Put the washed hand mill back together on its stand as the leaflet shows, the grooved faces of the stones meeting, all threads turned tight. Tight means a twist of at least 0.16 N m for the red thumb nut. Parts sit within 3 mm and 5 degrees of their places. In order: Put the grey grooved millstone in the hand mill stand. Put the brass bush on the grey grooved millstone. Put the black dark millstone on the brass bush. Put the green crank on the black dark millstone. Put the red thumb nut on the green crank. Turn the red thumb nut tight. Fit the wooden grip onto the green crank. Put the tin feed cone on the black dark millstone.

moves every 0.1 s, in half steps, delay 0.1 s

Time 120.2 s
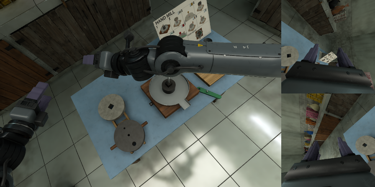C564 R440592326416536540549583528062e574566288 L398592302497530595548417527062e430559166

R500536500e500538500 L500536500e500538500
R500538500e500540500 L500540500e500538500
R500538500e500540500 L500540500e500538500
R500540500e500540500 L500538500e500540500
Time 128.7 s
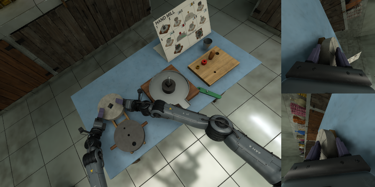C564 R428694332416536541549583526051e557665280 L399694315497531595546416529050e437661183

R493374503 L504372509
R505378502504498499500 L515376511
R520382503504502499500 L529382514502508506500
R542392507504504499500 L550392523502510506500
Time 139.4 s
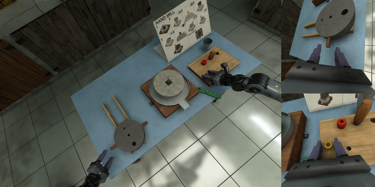C564 R569705371453559566581499558040e662657280 L420693251518564575545562436045e427636126

hold
hold
hold
hold
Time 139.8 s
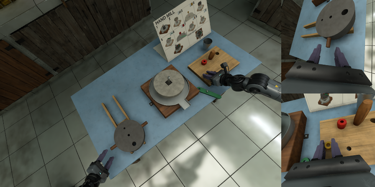C564 R569705371453559566581500558022e662657280 L420693251518564575545562436045e427636126

hold
R500482500
R497460499
R483438494
R465426488
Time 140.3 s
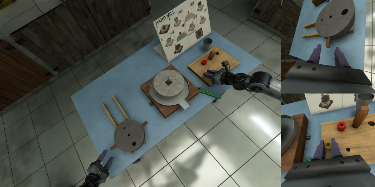C564 R567697370453559566581500558022e661656281 L420693251518564575545562436045e427636126

R443428482
R428440477
R421444474500498500500
R420446472e442484534
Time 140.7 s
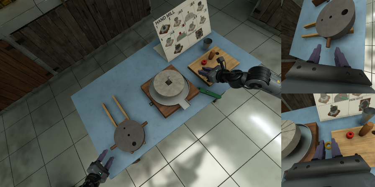C564 R553683366452559566581500559022e652655287 L420693251518564575545562436045e427636126

R421446474e434484533
R421446474e429484533
R421448474
R418446473
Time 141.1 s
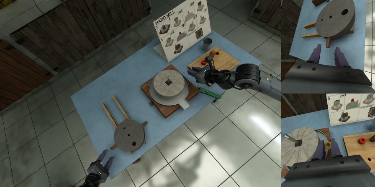C564 R535671360452559565581500559022e637651294 L420693251518564575545562436045e427636126

R420446472
R421446474
R421448474500498500500
R425452474
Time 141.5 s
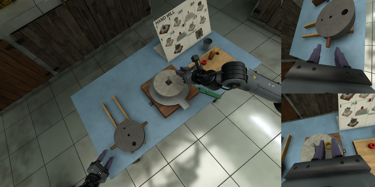C564 R518660354452559565580500560022e619645298 L420693251518564575545562436045e427636126

R437472478
R452496483
R475516491
R492524497
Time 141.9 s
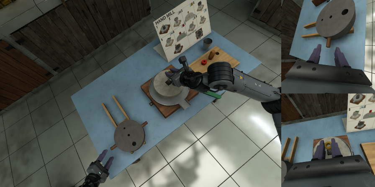C564 R507658350452559565580500560022e609643298 L420693251518564575545562436045e427636126

R497518499
hold
R500502500
hold
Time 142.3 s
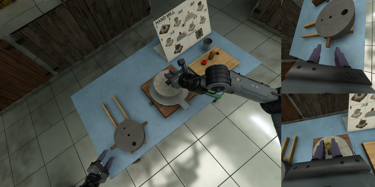C564 R507660350452559565580500560022e609644298 L420693251518564575545562436045e427636126

hold
hold
R501504502497500499500
R501510502
R498516501
